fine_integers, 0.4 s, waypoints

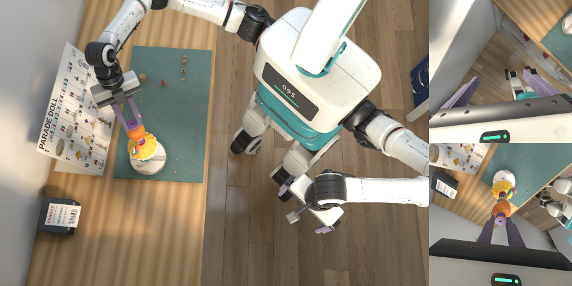R 528 -273 363, 12 38 -92, -96 29 -1, 32. L 356 258 403, 0 0 -100, 0 -100 0, 128. Base. Camera 663 206 1436, -24 -23 -94, -73 69 2
52782,-27287,36322,-16588,22377,3382,3163,35622,25833,40336,31415,-6,16,12800,0,0,0

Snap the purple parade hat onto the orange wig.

52796,-27470,36628,-16636,22454,3378,12,35704,25797,40342,31418,-5,1,12800,-8,2,-1
